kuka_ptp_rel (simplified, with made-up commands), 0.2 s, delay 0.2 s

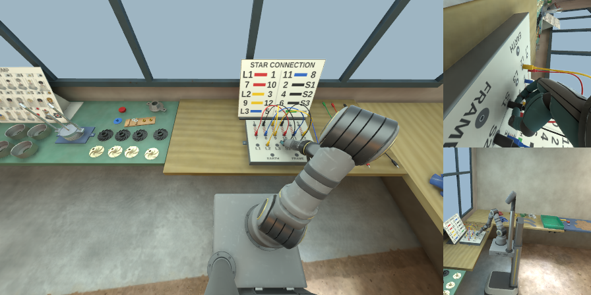R joints 33 25 -14 127 -89 -56 -23, 430 -176 50, 64 -26 -72, 38 92 1, 1, tips 12 30 89, 15 48 92, 5 38 53. Torso joints 525. Base. Head 0 57. Camera 8 159 664, 54 0 -84, 0 -100 0

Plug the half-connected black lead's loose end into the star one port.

PTP_REL {A1 0.01, A2 0.05, A3 0.01, A4 0.00, A5 0.04, A6 0.00, A7 -0.05}
GRIP(0.0)
SET_thumb({thumb_x 0.4, thumb_y 1.1, thumb_z -0.8})
SET_index({index_x 0.5, index_y -1.1, index_z -1.4})
